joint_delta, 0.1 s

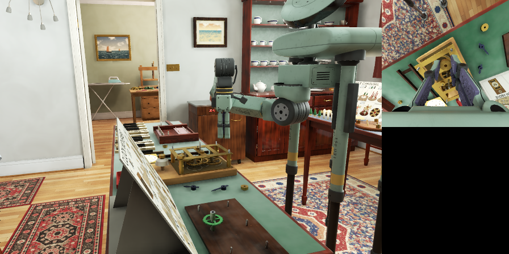R joints 70 87 -53 140 -62 115 -78, 489 -28 163, 0 1 -100, 46 89 1, 23. Torso joints 619. Base. Camera 865 943 415, -24 -95 -22, -97 25 -2

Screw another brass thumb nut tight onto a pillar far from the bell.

R597491491492480508149487
